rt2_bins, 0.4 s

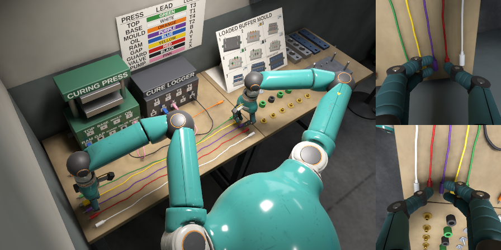R 427 -296 61, 0 -2 -100, 99 17 0, 16, tips 0 -17 146, 12 16 147, -12 16 147. L 424 374 63, -2 3 -100, -98 18 2, 17, tips 0 17 145, 12 -17 146, -12 -16 146. Base. Camera -78 385 1025, 50 -38 -78, -56 -83 5

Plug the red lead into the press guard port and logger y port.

0 114 116 119 128 128 100 222 128 128 128 128 128 128 128 128 128 116 143 119 128 129 157 221 128 128 128 128 128 128 128 128 128 128 128 128
